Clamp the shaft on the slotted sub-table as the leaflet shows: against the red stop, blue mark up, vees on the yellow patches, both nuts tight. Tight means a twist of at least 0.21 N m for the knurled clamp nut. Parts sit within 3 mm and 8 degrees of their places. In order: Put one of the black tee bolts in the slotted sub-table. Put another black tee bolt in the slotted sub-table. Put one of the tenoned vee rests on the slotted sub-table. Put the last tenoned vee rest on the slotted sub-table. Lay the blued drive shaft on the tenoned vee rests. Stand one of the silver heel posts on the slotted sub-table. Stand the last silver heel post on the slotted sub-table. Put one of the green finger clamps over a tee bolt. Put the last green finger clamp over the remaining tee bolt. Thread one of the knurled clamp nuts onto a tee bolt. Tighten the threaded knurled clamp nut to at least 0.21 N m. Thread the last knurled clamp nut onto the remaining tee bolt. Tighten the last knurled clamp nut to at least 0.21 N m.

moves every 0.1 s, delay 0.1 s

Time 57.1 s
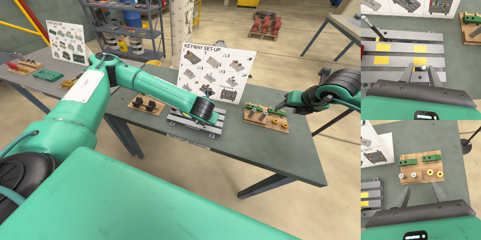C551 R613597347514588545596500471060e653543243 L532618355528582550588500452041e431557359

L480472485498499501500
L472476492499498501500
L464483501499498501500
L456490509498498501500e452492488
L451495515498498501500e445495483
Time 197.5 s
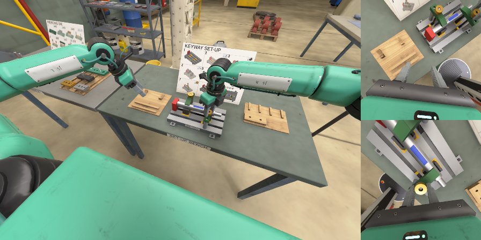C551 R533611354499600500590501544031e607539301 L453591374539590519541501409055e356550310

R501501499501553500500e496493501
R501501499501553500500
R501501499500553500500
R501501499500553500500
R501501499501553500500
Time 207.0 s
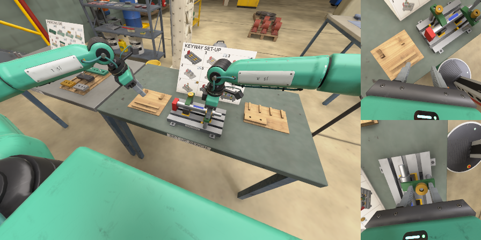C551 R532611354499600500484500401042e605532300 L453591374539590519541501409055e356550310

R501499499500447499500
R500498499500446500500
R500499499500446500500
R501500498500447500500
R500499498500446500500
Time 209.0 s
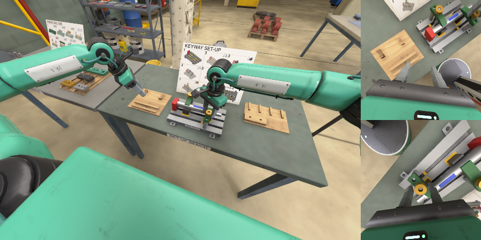C551 R533611354499600500428499569042e608544301 L453591374539590519541501409055e356550310

R500500499500447500500
R501500499500447500500
R501499499500446499500
R501499499500446499500
R500499498500450500500e498499501
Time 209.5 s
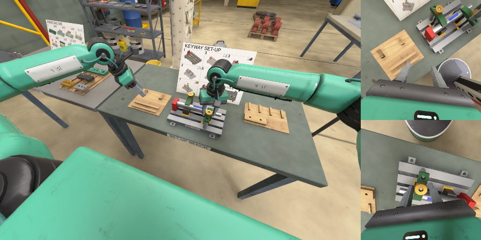C551 R533612354499600500403500474042e608547301 L453591374539590519541501409055e356550310

R500499498500469500500
hold
R501499499500499500500
R501499499
R501499499500500500460
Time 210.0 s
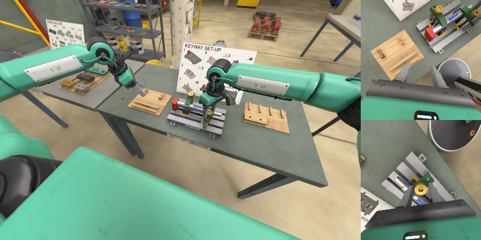C551 R533611354499600500420500440042e608546301 L453591374539590519541501409055e356550310

R500499499500500500460
R500499499501500500468
hold
R501499499500504500500
R501499499500523501500
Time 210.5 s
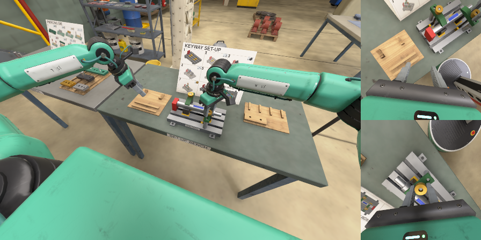C551 R532611354500600500419500441031e608546301 L453591374539590519541501409055e356550310

R501499499500543501500
R500499498501552500500
R500499499501554500500
R500499499501553501500
R500499499501553501500
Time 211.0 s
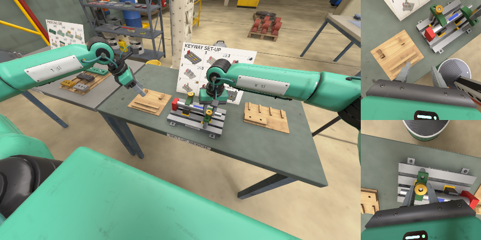C551 R533611354500600500402500522031e608545301 L453591374539590519541501409055e356550310

R500499499501554501500
R500499499501554501500e499495500
R500499499501554501500
R500499499501553501500
R500499500501553501500
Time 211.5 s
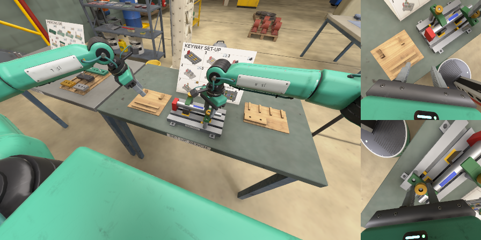C551 R533611354500600500468500595031e608543301 L453591374539590519541501409055e356550310

R500499500501554501500
R501499500501554500500
R501499499501554500500
R501499499502553500500e497493501
R501499499502554500500
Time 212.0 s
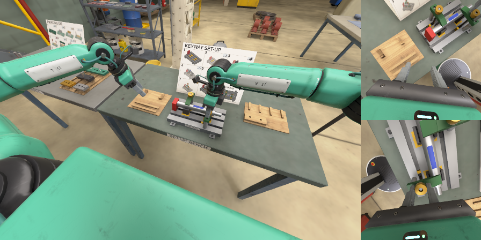C551 R532611354499600499564501577031e608540301 L453591374539590519541501409055e356550310

R501499500501554500500
R501499500501554500500
R501499500501554499500
R501499499500553499500
R501499499500554500500e496493501
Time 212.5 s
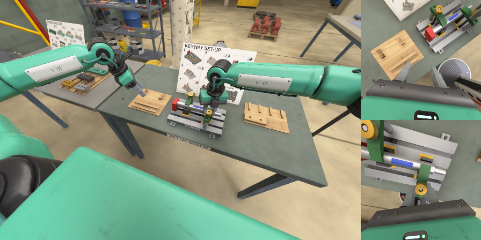C551 R532612354499600500600501495031e607538301 L453591374539590519541501409055e356550310

R501499499501554500500
R501499499501553500500
R501499499501554500500
R500500499501554500500
R500500499501553500500e496491500
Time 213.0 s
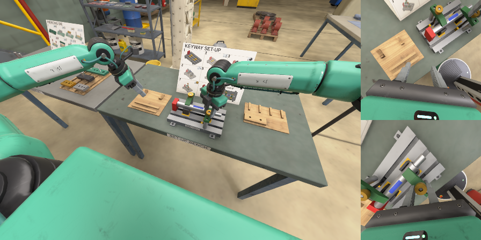C551 R533612354499600500546500411030e606535301 L453591374539590519541501409055e356550310

R501499500501553501500
R501499500501550501500
R501499500501531500500
hold
hold
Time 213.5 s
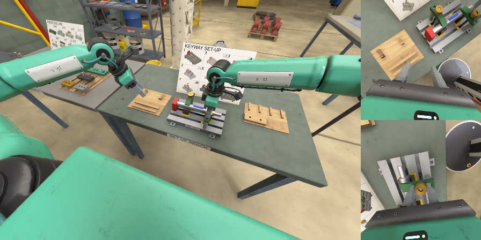C551 R532612354499600499461499408031e604530300 L453591374539590519541501409055e356550310

R501499500501500500500
R501499500501500500511
hold
hold
hold
